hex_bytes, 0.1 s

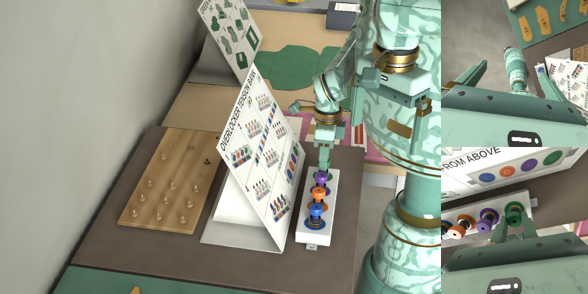R 253 1005 1540, 0 100 0, 23 0 97, 29. L 264 613 1025, 0 100 0, -66 0 75, 110. Base. Camera 1080, 0 53 85, 100 1 0

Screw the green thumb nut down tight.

800800800800800800962800800800800800800000800800800
